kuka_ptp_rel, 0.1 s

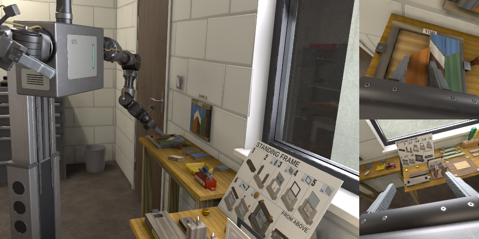R joints 80 123 -67 127 -35 29 -96, 349 -509 481, 75 44 -50, 54 -84 7, 110. L joints -5 82 -81 110 52 -46 -87, 266 621 53, 58 45 -68, 61 -79 0, 44. Torso joints 910. Base. Camera 871 -1220 558, -25 94 -21, 96 27 5

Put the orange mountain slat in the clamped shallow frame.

L: PTP_REL {A1 -0.01, A2 -0.52, A3 0.03, A4 -0.78, A5 -0.23, A6 0.22, A7 0.25}
L: GRIP(34.4)
